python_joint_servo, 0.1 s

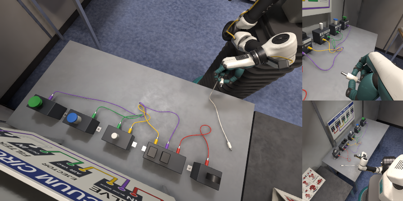R joints -14 10 135 -44 -109 100, 267 -400 189, 38 -27 -89, -32 -94 14, 2, tips 17 34 106, 19 57 108, 6 45 63, -10 43 56, -22 42 51. Torso joints 449. Base. Camera 537 -709 718, -35 2 -94, 4 100 0
arm.servo_j([-0.238, 0.182, 2.354, -0.773, -1.898, 1.738])
arm.gripper.move(0.002)
arm.move_thumb(0.017, 0.034, 0.106)
arm.move_index(0.019, 0.057, 0.108)
arm.move_middle(0.006, 0.045, 0.063)
arm.move_ring(-0.010, 0.043, 0.056)
arm.move_little(-0.022, 0.042, 0.051)
torso.move(0.449)
base.move(0.000, 0.000, 0.000)

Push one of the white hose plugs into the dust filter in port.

arm.servo_j([-0.241, 0.179, 2.356, -0.788, -1.909, 1.741])
arm.gripper.move(0.000)
arm.move_thumb(0.019, 0.043, 0.101)
arm.move_index(0.021, 0.045, 0.100)
arm.move_ring(-0.011, 0.042, 0.056)
arm.move_little(-0.021, 0.041, 0.051)
